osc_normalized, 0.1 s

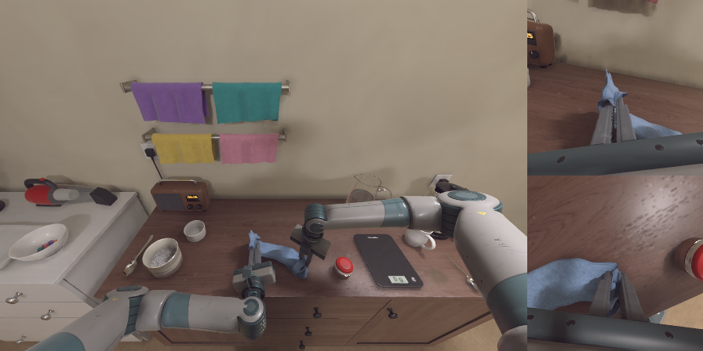R 511 -160 124, 1 1 -100, -61 -79 -1, 15. L 555 31 177, 97 0 -25, 8 -95 31, 5. Base. Head 0 35. Camera 143 -1 802, 82 0 -58, 0 -100 0

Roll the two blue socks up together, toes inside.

[0.000, 0.000, 0.000, 0.000, 0.000, 0.000, 0.79, 0.002, -0.007, -0.001, 0.049, -0.004, -0.014, 0.93, 0.000, 0.000, 0.000, 0.000, 0.000]
